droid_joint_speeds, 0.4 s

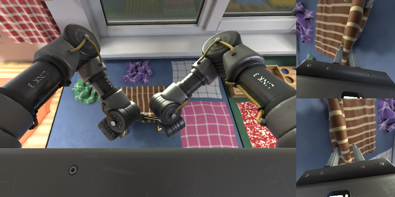R joints 74 -2 -127 119 -71 -63 119, 374 -38 814, 48 20 -85, 86 5 50, 40. L joints 77 -6 -139 124 -77 -65 142, 367 91 815, 51 -15 -85, -86 -4 -51, 18. Torso joints 797. Base. Head 0 62. Camera 114 0 1474, 47 0 -88, 0 -100 0

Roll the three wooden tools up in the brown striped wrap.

[0.00, 0.00, 0.00, 0.00, 0.00, 0.00, 0.00, 0.69, 0.00, 0.00, 0.00, 0.00, 0.00, 0.00, 0.00, 0.86, 0.000, 0.000, 0.000, 0.000, 0.00, 0.00]
